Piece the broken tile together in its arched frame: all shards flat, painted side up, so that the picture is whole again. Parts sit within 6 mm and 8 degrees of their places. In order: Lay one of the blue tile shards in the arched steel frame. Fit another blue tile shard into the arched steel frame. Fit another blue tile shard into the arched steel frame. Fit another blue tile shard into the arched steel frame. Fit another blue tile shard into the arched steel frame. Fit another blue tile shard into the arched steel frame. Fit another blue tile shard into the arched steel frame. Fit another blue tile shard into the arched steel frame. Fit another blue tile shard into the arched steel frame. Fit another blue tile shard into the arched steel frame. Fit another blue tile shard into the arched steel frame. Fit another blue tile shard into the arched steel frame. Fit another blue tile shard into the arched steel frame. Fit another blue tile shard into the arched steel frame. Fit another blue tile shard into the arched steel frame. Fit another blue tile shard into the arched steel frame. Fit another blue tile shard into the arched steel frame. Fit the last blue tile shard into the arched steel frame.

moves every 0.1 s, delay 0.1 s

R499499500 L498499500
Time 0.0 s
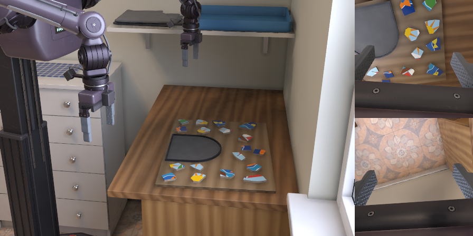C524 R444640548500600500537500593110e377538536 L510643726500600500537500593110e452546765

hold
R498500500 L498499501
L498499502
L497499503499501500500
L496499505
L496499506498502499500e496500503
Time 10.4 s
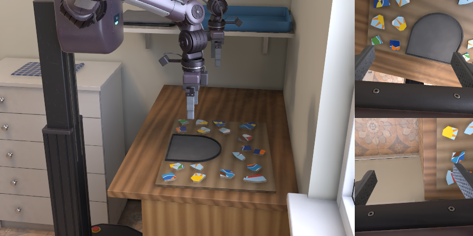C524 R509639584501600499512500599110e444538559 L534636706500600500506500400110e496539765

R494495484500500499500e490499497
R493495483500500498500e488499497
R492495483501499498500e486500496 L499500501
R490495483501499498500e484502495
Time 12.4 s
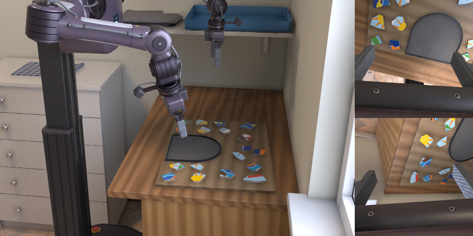C524 R498647580517592535467471590110e414565548 L534636706500600500506500400110e496539764

R510503541505480492500e518525500
R511500542504479491500e522520501
R510499543504478491500e526518502
R509497542503477491500e528514503
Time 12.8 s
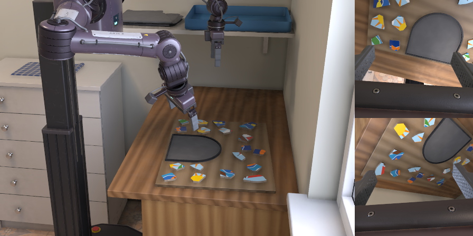C524 R504650600514586549435471570110e424577549 L534637706500600500506500400110e496539764

R508496541501477491500e531512505
R507495539500477490500e531505505
R505494536499476490500e532501506
R504493532498476491500e531497507
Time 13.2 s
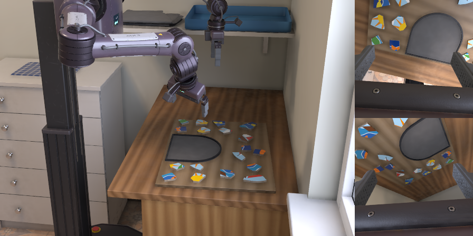C524 R507648616508584554413479545110e433579550 L534636706500600500506500400110e496539764

R503494528496477491500e531493508
R502494523495477491500e530490509
R501494519494477492500e531487511
R501495515494478492500e529483510
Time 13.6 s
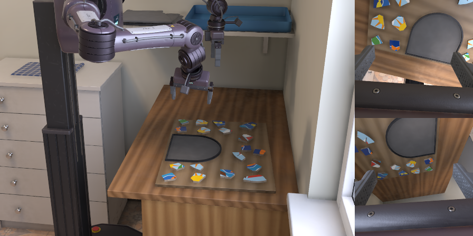C524 R509646628500586551401494511110e446577553 L534636706500600500506500400110e496539764

R500496511493479492500e525481510
R500496505492481493500e522481510
R501495501491482493500e520478512
R501496498491483494500e518477512
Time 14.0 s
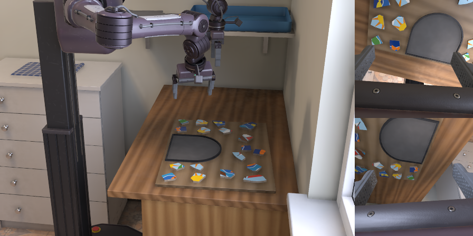C524 R510644632495591541403505478110e456568557 L534636706500600500506500400110e496539765

R502495495491484495500e516477512
R503495492491485495500e514477513
R503495490491487495500e510477511
R503494489491488496500e509479511
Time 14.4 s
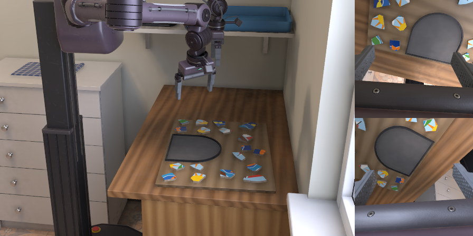C524 R512642629495597524413508451110e463555563 L534637706500600500506500400110e496539765

R503493488491489497500e508479511
R503494487492491497500e506481510
R502494487493493497500e504482510
R502494488493493498500e504485509
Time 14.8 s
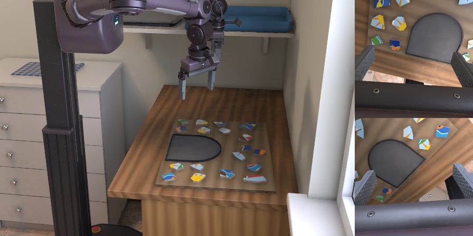C524 R514640624497599513421506438110e464549566 L534636706500600500506500400110e496539765

R502494490494494498500e504489508
R502495491495496499500e503490507
R501495492496497499500e502491506
R500496494497497499500e502493505
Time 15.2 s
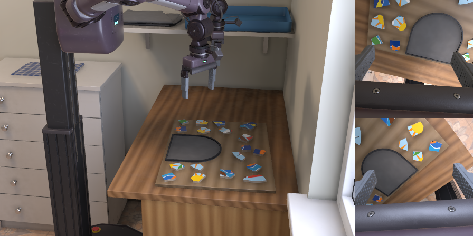C524 R515638620499600503427502431110e465543569 L534637706500600500506500400110e496539765

R500497496498498499500
R499499498499499500500
R499499500
hold
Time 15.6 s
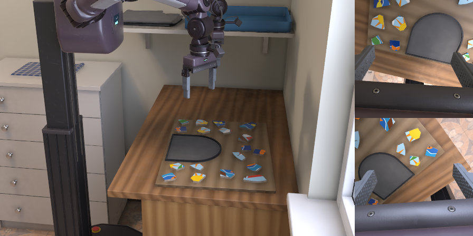C524 R515637617500600500430500429110e465541570 L534636706500600500506500400110e496539765

hold
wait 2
R498499501
R497499501
hold
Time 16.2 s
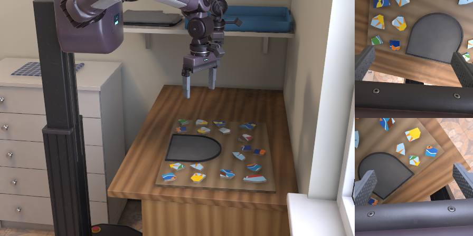C524 R515637618500600500430500429110e465541570 L534637706500600500506500400110e496539765

hold
hold
R499501500 L499501501
R499505501e502505502 L499505501e502507497
R499510501e502511502 L499510500e501512497
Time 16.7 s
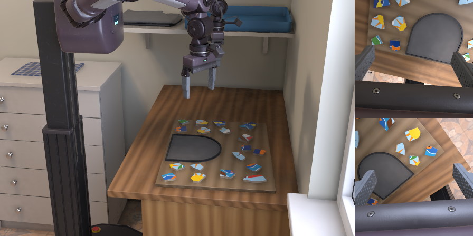C524 R515638618500600500430500429110e465542570 L534638706500600500506500400110e496540765

R499514500e502516502 L498514500e501517497
R499517500e502519502 L499518500e501520498
R498522500e503522502 L499522500e502523498
R498526500e504524501 L499526501e503525497
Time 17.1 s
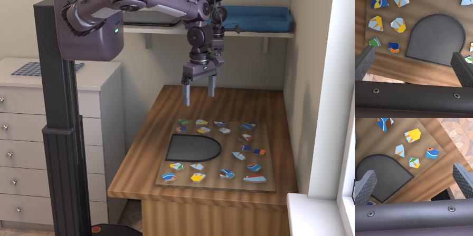C524 R515646618500600500430500429110e465550570 L534646706500600500506500400110e496548764

R499525501e504523502 L499525501e503523497
R499521501e503521502 L499521500e502522498
R499519500e502521501 L498518500e501521498
R498517500e501521501 L498517501e501520498
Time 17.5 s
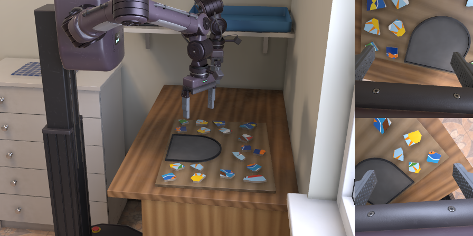C524 R515656618500600500430500429110e465557570 L534656706500600500506500400110e497556764

R498518500e502520502 L499518500e501520498
R499520501e503520502 L499520500e502521497
R499520501e503520502 L499520500e502521497
R499518500e502520502 L499518501e501520498
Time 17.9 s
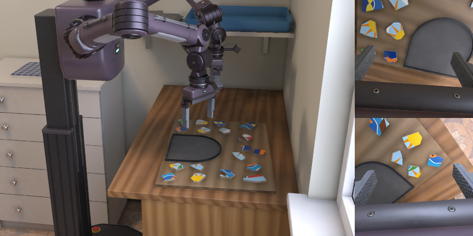C524 R515665618500600500430500429110e465566570 L534664706500600500506500400110e497565764

R499519500e502521501 L499519501e501521498
R499519501e502521502 L498519500e501521498
R499519501e502521502 L498519500e501522498
R499521500e502522501 L499521500e502523498
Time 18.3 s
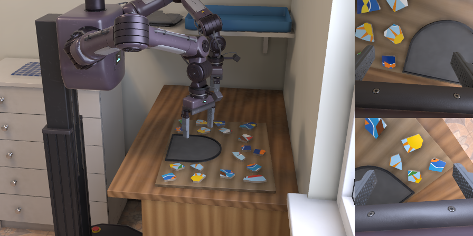C524 R515673618500600500430500429110e465575570 L534673706500600500506500400110e496573764

R499520500e502521501 L499520501e502522498
R499518500e502520501 L499519501e501520498
R499518500e502520502 L499518500e501520498
R498519501e502520502 L499519500e501521497
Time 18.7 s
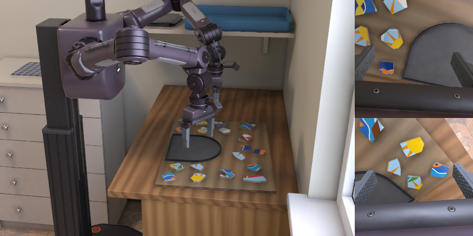C524 R515682618500600500430500429110e465584570 L534682706500600500506500400110e496583764

R498520501e502521502 L499520500e501521497
R499521500e502522501 L499521501e502522498
R499520500e502521501 L499520500e502522498
R499518500e502520501 L499518500e501520498
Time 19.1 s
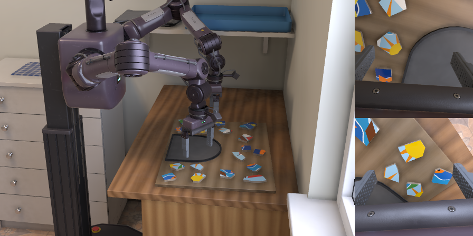C524 R515693618500600500430500429110e465596570 L534693706500600500506500400110e497594764

R499514500e501518502 L499515500e500518498
R499510500e500514502 L499510501e500515499
R498505501e501508502 L498505501
R499501501
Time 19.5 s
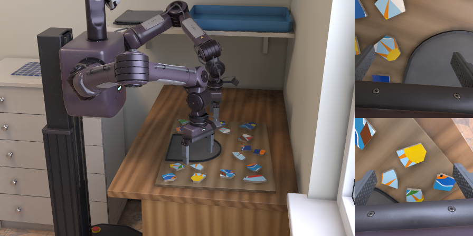C524 R515698618500600500430500429110e465601570 L534698706500600500506500400110e496600764

hold
hold
hold
R499503500500496500460 L512503508500509500483
R499506500500491500460 L527506517500520500500
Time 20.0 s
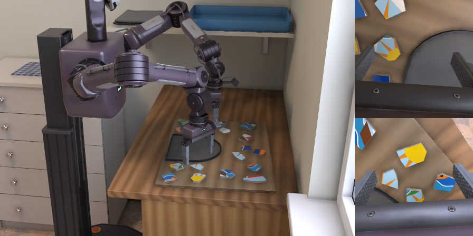C524 R515698618500600500430500428110e465602570 L535698707500600500504500400110e496600764

R499510501500486500460 L538510524500528500500e508511494
R500514502500483499500 L546515529500533500500e511521495
R500518501500483499473e508511501 L549518532500536500500e513526491
R499519501500483500500e508516500 L548519531500536499500e515526485
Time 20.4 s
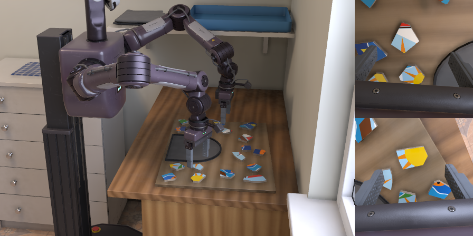C524 R515703618500600500448500415073e467604570 L553703718499600500461500408093e500608762

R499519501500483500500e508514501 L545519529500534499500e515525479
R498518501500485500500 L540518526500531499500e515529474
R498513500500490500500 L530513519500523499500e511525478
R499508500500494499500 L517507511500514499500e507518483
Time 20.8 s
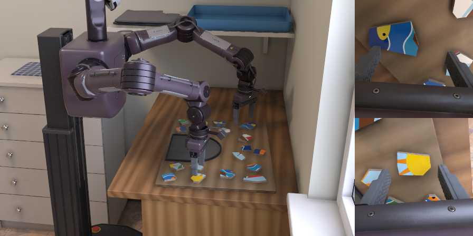C524 R515711618500600500467500405068e469608570 L571711729499600500425499434093e505616755

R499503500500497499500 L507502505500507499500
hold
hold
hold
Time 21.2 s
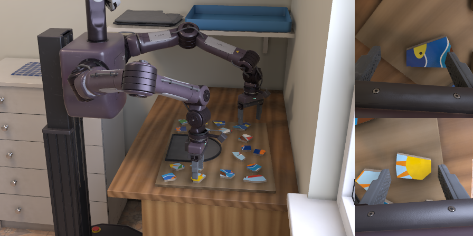C524 R515713618500600500473500404068e469609571 L576713732500600500417500445093e506620752

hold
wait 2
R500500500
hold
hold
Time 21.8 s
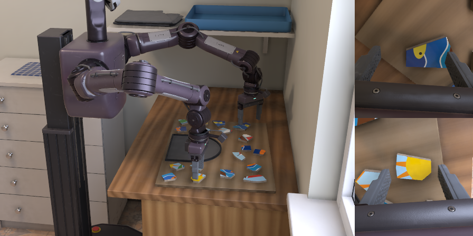C524 R516713618500600500473500404068e469609571 L576713732500600500417500445093e506620752

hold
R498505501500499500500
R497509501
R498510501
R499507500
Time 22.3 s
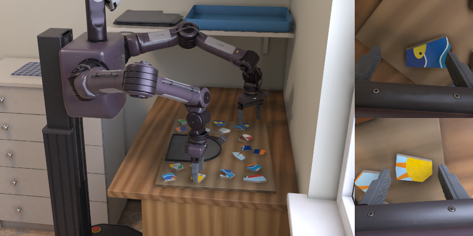C524 R515715619500600500474500404068e470610571 L576713732500600500417500445093e506620752

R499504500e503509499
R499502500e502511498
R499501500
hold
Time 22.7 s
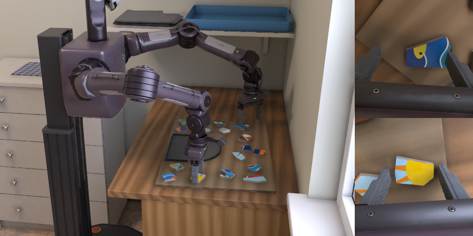C524 R515718619500600500474500404068e471613570 L576713732500600500417500445093e506620752

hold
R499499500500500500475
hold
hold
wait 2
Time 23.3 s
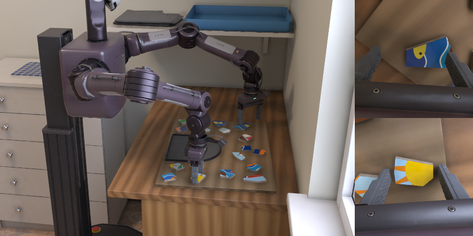C524 R515718619500600500474500404061e471614570 L576713732500600500417500445093e506620752

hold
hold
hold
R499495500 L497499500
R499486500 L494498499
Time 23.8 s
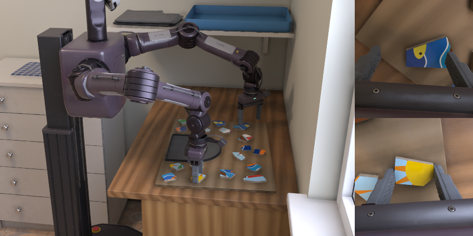C524 R515718619500600500474500404055e471614570 L576713732500600500417500445093e506620752

R500483507500502500500 L492497499
R502487519500505500500 L490498499500499500500
R506491531500508500500 L489499499
R509491540500512500500 L490499498
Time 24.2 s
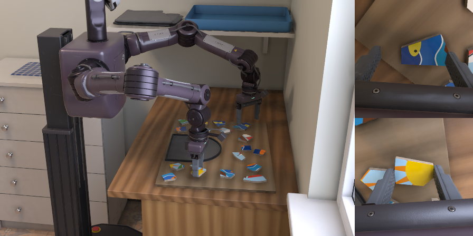C524 R516713622500600500470500405055e471612572 L573712731500600500417500444093e505619755

R509492545500513500500 L490499498
R508495547500513500500e526500537 L490499498500499500500
R508497547500514500500 L492500499
R509498547500514500500 L494502499
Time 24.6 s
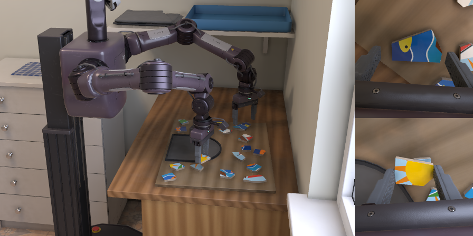C524 R521710644500600500450500413055e484612589 L569712730500600500418500443093e504617759

R509499545500513500500 L496502499
R509499545500513499500
R509499546501514499500e514506544 L498499499
R509499546501514500500e510499547
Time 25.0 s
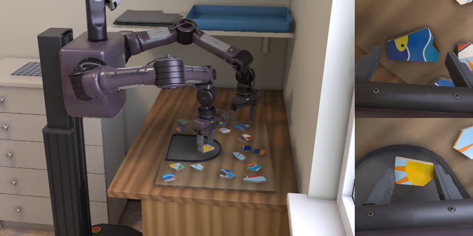C524 R525709665500600499433499426055e492614607 L568713730500600500418500443093e504618760

R508501544500513500500e507500547
R508503541500512499500
R506505533500510499500
R504506521500506499500
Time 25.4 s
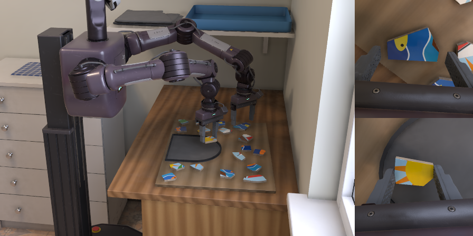C524 R529710682500600500421499439055e494615622 L568713730500600500418500443093e504617760

R502505510501503499500
hold
hold
R498499499500500500500
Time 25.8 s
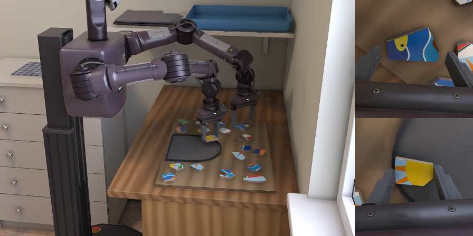C524 R530713689500600500417500444055e494618628 L568713730500600500418500443093e504617760

hold
hold
hold
R499499498
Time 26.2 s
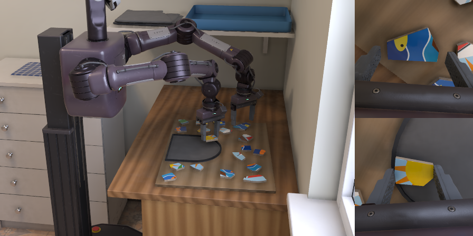C524 R530712689500600500417500444055e494618628 L568713730500600500418500443093e504617760

hold
hold
R498499499
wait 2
R499503499 L499504499501499500500
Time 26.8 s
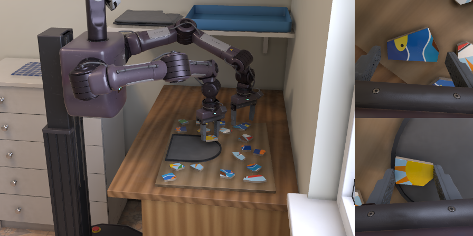C524 R530712688500600500417500444055e494618628 L568713730500600500418500443093e504617760

R499506500 L499509499501498500500
R499508500 L499509499500498500500
R499507500500501500500 L499507500
R499505500 L498504500
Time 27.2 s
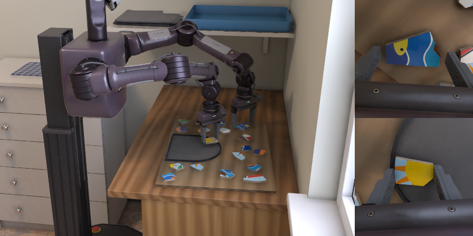C524 R530715689500600500417500444055e494619628 L569717730500600500419500441093e504619759

R499503500500500500510 L498502500500500500476
R499502499500500500507 L498500499
R499500499
hold
